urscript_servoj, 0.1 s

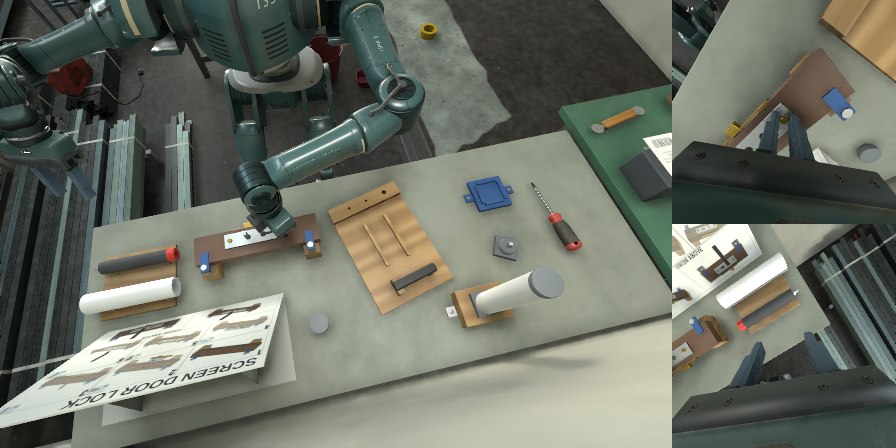R joints 59 72 -36 119 -104 101 48, 436 -363 213, 37 -6 -93, -18 -98 0, 56. L joints 87 17 -91 83 -93 88 -164, 494 37 82, 0 0 -100, 76 65 0, 14. Torso joints 323. Base. Camera 765 180 740, -39 -1 -92, 5 100 -3
servoj([1.0248, 1.2642, -0.6312, 2.0808, -1.8185, 1.7603, 0.8347]) # right
rq_move(126) # right
servoj([1.5221, 0.3002, -1.5924, 1.4458, -1.6148, 1.5280, -2.8634]) # left
rq_move(222) # left
set_torso([0.323])
set_base([0.000, 0.000, 0.0000])

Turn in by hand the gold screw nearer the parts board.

servoj([1.5208, 0.2998, -1.5933, 1.4463, -1.6149, 1.5260, -2.8614]) # left
rq_move(198) # left
set_base([0.000, 0.000, -0.0002])
